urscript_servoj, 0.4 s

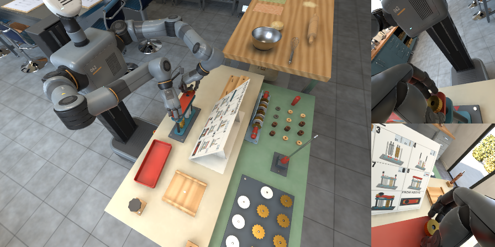R joints 99 48 -86 116 74 -102 132, 545 -53 211, 0 0 -100, 69 -72 0, 37, tips 17 19 124, 26 73 125, 6 73 124, -13 40 66. L joints 82 49 -62 79 128 -106 -96, 543 116 211, 0 0 -100, 88 48 0, 36, tips 17 -20 123, 26 -73 125, 6 -73 124, -13 -40 66. Torso joints 608. Base. Camera 816 -445 857, -27 46 -85, 90 43 -5
servoj([1.7221, 0.8360, -1.5056, 2.0192, 1.2980, -1.7851, 2.2984]) # right
rq_move(155) # right
set_thumb([0.017, 0.019, 0.124]) # right
set_index([0.026, 0.073, 0.125]) # right
set_middle([0.006, 0.073, 0.124]) # right
set_ring([-0.013, 0.040, 0.066]) # right
servoj([1.4335, 0.8475, -1.0799, 1.3755, 2.2313, -1.8568, -1.6696]) # left
rq_move(158) # left
set_thumb([0.017, -0.020, 0.123]) # left
set_index([0.026, -0.073, 0.125]) # left
set_middle([0.006, -0.073, 0.124]) # left
set_ring([-0.013, -0.040, 0.066]) # left
set_torso([0.608])
set_base([0.000, 0.000, 0.0000])

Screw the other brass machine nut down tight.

servoj([1.6573, 1.0645, -1.5131, 2.2111, 1.0706, -1.4056, 1.7534]) # right
rq_move(156) # right
set_thumb([0.017, 0.020, 0.124]) # right
set_ring([-0.013, 0.040, 0.067]) # right
servoj([1.3688, 1.0826, -1.0780, 1.6330, 2.2438, -1.4340, -1.1625]) # left
set_index([0.025, -0.073, 0.125]) # left
set_middle([0.006, -0.074, 0.124]) # left
set_base([0.000, 0.000, -0.0002])
